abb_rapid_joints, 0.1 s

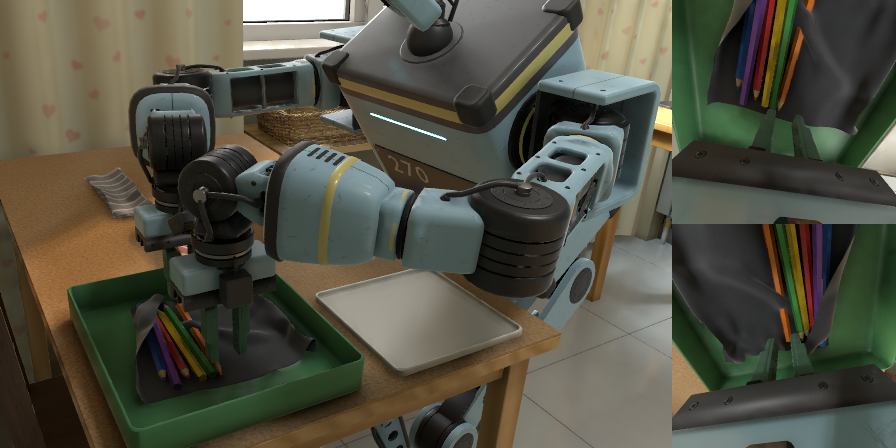R joints 122 14 -85 82 86 -93 -15, 560 -29 46, 0 1 -100, 99 -12 0, 19. L joints 122 26 -85 84 87 -94 -40, 585 131 47, -1 1 -100, -99 12 1, 24. Torso joints 278. Base. Camera 919 730 506, -58 -71 -40, -78 62 5
T_ROB_R: MoveAbsJ [121.8,14.0,-85.3,81.7,86.5,-92.8,-15.4], vmax, fine, tool0;
T_ROB_R: g_MoveTo 19.4;
T_ROB_L: MoveAbsJ [121.8,26.2,-85.0,83.8,86.9,-93.8,-39.7], vmax, fine, tool0;
T_ROB_L: g_MoveTo 24.3;
Set_torso [278.5];
Set_base [0.0,0.0,0.0];

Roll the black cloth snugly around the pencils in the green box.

T_ROB_R: MoveAbsJ [121.3,14.3,-85.5,81.2,86.0,-92.4,-16.3], vmax, fine, tool0;
T_ROB_R: g_MoveTo 17.9;
T_ROB_L: MoveAbsJ [121.5,26.6,-85.0,83.2,86.6,-93.6,-40.8], vmax, fine, tool0;
